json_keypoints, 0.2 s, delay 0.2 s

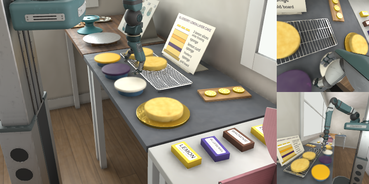R 318 290 950, -44 42 -80, 57 -56 -60, 52, tips 15 13 124, 21 80 125, 4 81 125. Camera 269 -979 1469, 6 89 -46, 100 -7 -1
{"arm": {"points": [370.5, 240.3, 1046.0, 297.8, 310.4, 971.8, 338.8, 270.1, 928.5], "thumb": [15.3, 13.3, 124.4], "index": [21.3, 80.0, 125.5], "middle": [4.5, 80.5, 124.9]}}

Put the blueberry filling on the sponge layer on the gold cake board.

{"arm": {"points": [354.5, 299.6, 1035.5, 277.8, 365.2, 961.1, 321.9, 327.8, 917.8], "thumb": [15.5, 13.8, 124.5], "middle": [4.5, 80.3, 124.8]}}
